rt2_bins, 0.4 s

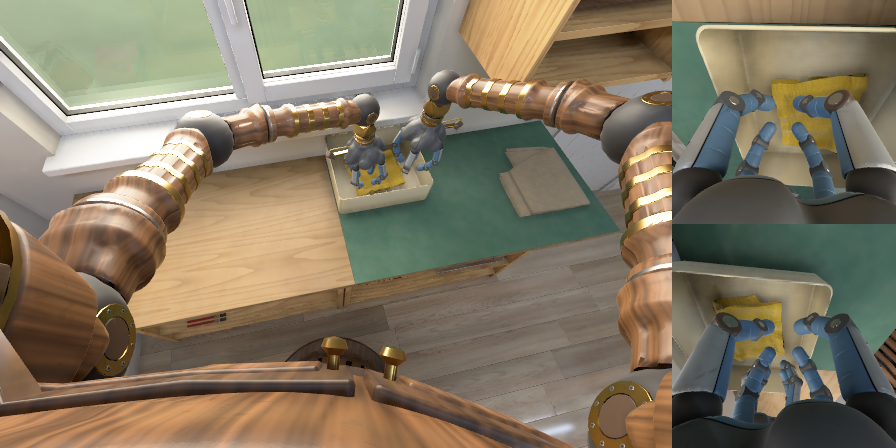R 784 -135 991, -3 8 -100, -94 34 5, 45, tips 0 -32 178, 33 0 178, 0 32 178, -33 0 179. L 745 7 933, -1 -10 -100, 40 91 -9, 42, tips 0 31 179, 31 0 179, 0 -31 179, -31 0 179. Base. Camera 105 10 1777, 46 7 -88, 15 -99 0

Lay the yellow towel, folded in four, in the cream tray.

0 146 139 106 122 135 133 196 128 128 128 128 128 128 128 128 128 128 128 128 125 132 128 126 124 124 199 128 128 128 128 128 128 128 128 128 128 128 128 128 128 128
